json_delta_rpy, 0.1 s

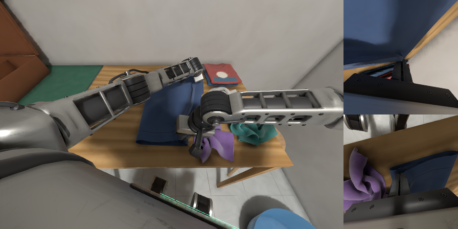R 314 53 31, 4 29 -96, -34 91 26, 2. L 745 90 33, 79 -2 -61, 52 56 64, 3. Base. Head 20 52. Camera 111 26 426, 58 21 -79, 34 -94 0

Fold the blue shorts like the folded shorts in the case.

{"right": {"position": {"x": 0.2, "y": -2.0, "z": -0.5}, "grip": 0.00}, "left": {"position": {"x": 0.5, "y": -2.9, "z": -0.5}, "grip": 0.04}}
